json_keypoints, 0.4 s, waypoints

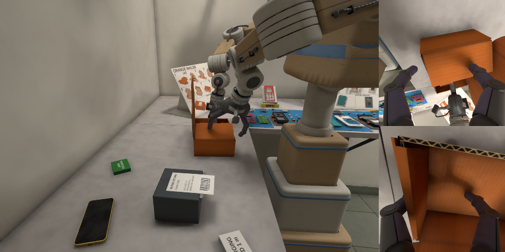R 401 -95 20, 16 -1 -99, -15 99 -3, 88, tips 0 -52 146, 0 53 147. L 346 75 102, 20 -39 -90, 98 0 22, 101, tips 0 61 145, 0 -57 147. Base. Camera 414 800 412, 9 -92 -38, -100 -9 -1
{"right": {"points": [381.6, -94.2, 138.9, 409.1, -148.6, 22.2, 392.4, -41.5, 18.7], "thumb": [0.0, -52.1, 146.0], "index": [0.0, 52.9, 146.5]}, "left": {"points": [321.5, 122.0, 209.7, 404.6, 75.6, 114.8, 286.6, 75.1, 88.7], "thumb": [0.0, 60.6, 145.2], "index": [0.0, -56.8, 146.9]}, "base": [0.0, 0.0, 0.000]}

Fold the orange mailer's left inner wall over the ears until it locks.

{"right": {"points": [379.9, -94.5, 131.4, 406.5, -146.1, 16.5, 391.8, -54.1, 9.8], "thumb": [0.0, -52.7, 146.0], "index": [0.0, 39.9, 148.5]}, "left": {"points": [323.8, 122.6, 202.6, 403.0, 67.5, 108.7, 288.8, 94.9, 75.6], "thumb": [0.0, 60.0, 146.6], "index": [0.0, -58.8, 146.9]}, "base": [0.1, -0.1, 0.000]}
